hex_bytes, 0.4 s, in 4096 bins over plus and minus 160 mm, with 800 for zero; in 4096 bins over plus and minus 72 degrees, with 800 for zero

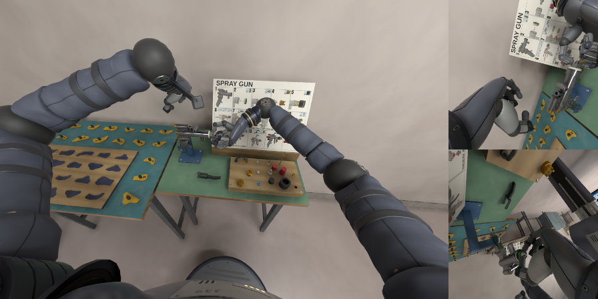R -53 373 414, -100 0 9, -7 64 -77, 6, tips 18 31 106, 19 59 108, 7 44 74, -10 40 66, -21 39 59. L -165 271 443, -47 85 23, -44 0 -90, 18, tips 17 -24 106, 17 -70 107, 6 -43 75, -10 -40 66, -22 -39 60. Base. Camera 1393, 0 74 67, 100 0 0

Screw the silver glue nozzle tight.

7BA7F97FE7FE80584AFFF80A86E7C380D7987B78008017E38008007E480D80D7DD800800800800800800D21800800800800800800800800800800800800800800800800800800
